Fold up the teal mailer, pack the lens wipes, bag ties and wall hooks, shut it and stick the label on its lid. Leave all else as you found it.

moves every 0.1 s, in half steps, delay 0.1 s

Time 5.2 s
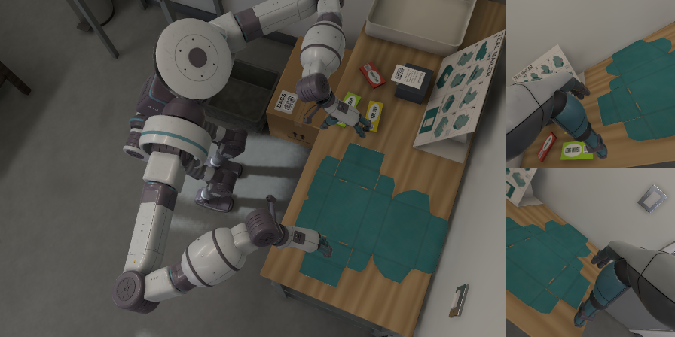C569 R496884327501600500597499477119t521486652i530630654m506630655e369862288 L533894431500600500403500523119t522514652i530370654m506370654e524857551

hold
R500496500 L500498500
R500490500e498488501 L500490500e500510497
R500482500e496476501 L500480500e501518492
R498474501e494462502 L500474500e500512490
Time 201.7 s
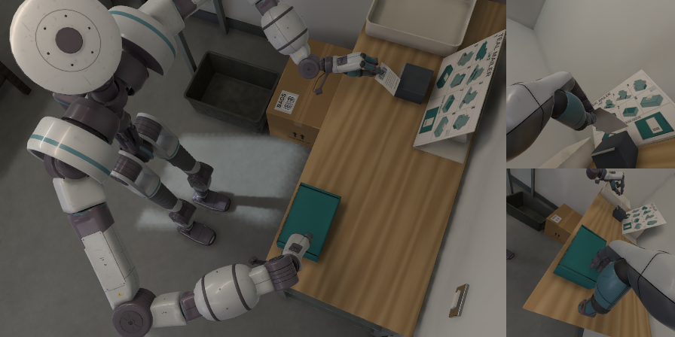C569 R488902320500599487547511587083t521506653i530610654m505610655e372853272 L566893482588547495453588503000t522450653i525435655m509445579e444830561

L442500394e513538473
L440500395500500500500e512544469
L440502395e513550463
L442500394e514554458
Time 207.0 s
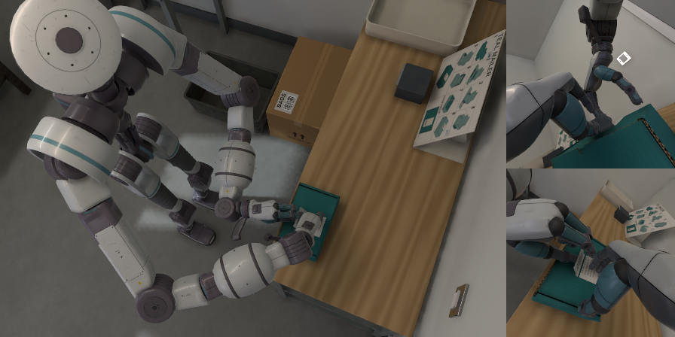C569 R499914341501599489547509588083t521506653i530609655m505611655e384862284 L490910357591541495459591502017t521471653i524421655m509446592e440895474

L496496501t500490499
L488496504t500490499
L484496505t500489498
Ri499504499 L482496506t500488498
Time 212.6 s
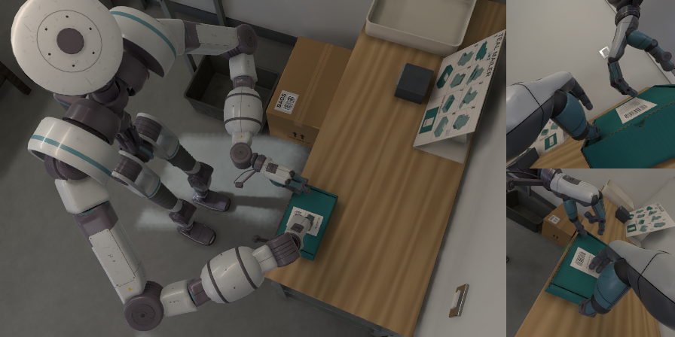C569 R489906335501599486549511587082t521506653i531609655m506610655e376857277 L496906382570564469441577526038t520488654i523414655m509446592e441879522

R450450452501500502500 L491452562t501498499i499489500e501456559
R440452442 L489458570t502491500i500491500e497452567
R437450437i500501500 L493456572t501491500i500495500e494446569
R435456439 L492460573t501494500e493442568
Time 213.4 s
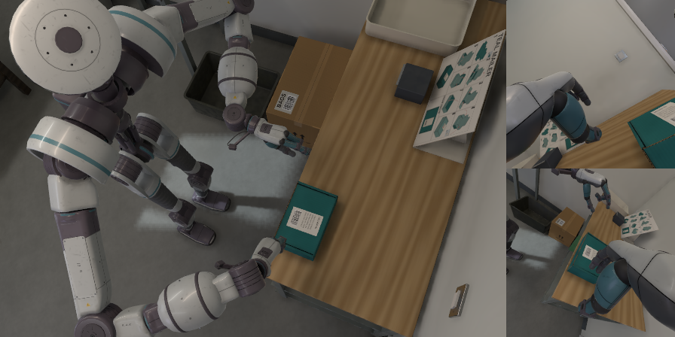C569 R465885312501599487549511587083t521506653i530610655m506610655e349841261 L492887411570564469441577526039t522483653i522402655m509446592e439855549

hold
hold
hold
hold
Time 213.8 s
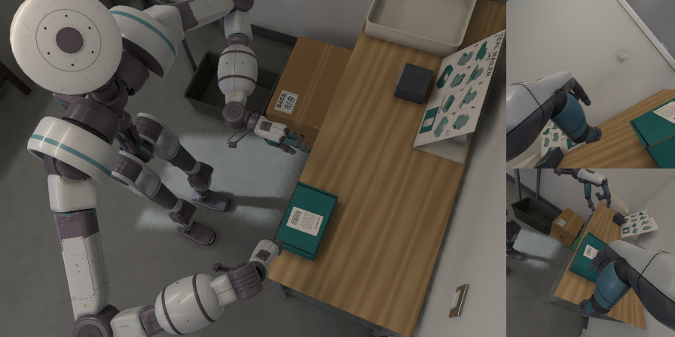C569 R465886312500599487549511587083t521506653i530610655m506610655e350841261 L493888410570564469441577526039t522483653i522402655m509446592e439856549

L497502502
R497502500 L497502502
hold
hold
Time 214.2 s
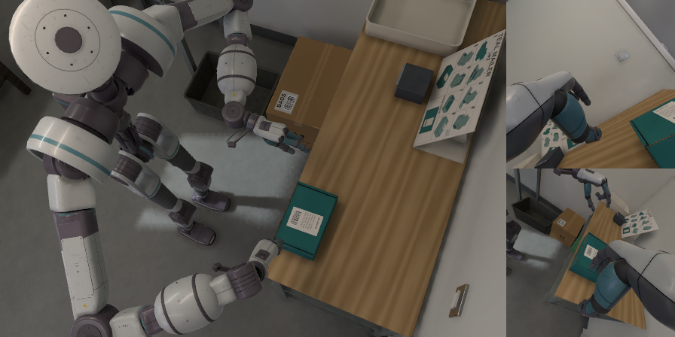C569 R464886312500599487549511587083t521506653i530610655m506610655e349841261 L492888411570564469441577526039t522483653i522402655m509446592e438856550

hold
R498500501
hold
hold
R500502500
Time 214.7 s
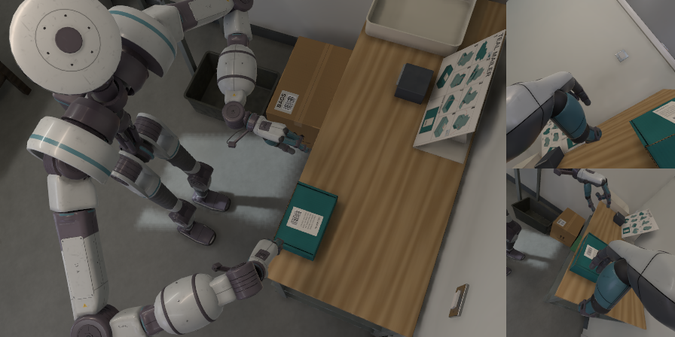C569 R464885312500599487549511587083t521506653i530610655m506610655e349841261 L492888411570564469441577526039t522483653i522402655m509446592e438856550

hold
hold
hold
hold
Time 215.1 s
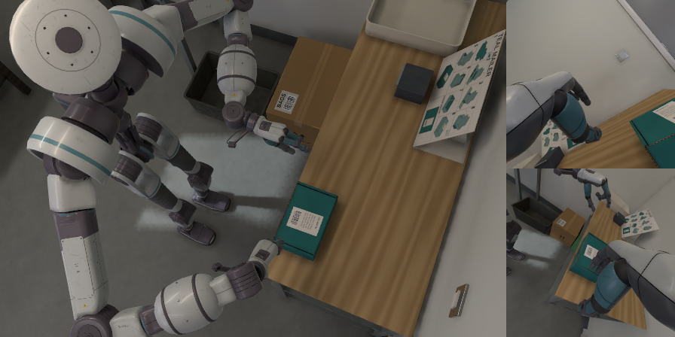C569 R464886312500599487549511587083t521506653i530610655m506610655e349841261 L492888411570564469441577526039t522483653i522402655m509446592e438856550

hold
hold
hold
hold
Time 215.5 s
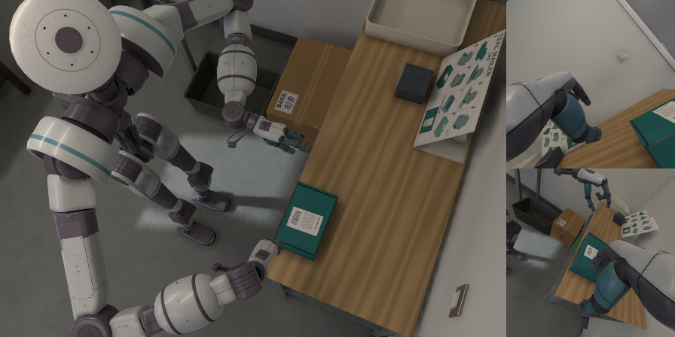C569 R464886312500599487549511587083t521506653i530610655m506610655e349841261 L492888411570564469441577526039t522483653i522402655m509446592e438856550

done
